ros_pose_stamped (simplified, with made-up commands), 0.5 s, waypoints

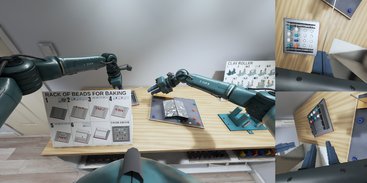R 590 -110 155, 22 71 -67, 8 -70 -71, 25. L 581 73 171, 2 -20 -98, -100 -9 0, 0. Base. Camera 114 -3 572, 76 -3 -65, -4 -100 0
right_pose: {position: {x: 0.5896, y: -0.1102, z: 0.1548}, orientation: {x: -0.914, y: 0.006, z: -0.116, w: 0.389}}
right_gripper: {position: 0.0249}
left_pose: {position: {x: 0.5812, y: 0.0729, z: 0.1710}, orientation: {x: 0.733, y: -0.672, z: 0.077, w: 0.068}}
left_gripper: {position: 0.0004}
base: {forward: 0.0000, left: 0.0000, turn_left: 0.000}

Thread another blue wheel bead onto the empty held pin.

right_pose: {position: {x: 0.6121, y: -0.1303, z: 0.1123}, orientation: {x: -0.957, y: -0.067, z: -0.160, w: 0.231}}
left_pose: {position: {x: 0.5807, y: 0.0729, z: 0.1709}, orientation: {x: 0.730, y: -0.675, z: 0.082, w: 0.070}}
left_gripper: {position: 0.0000}
base: {forward: 0.0000, left: -0.0002, turn_left: 0.000}
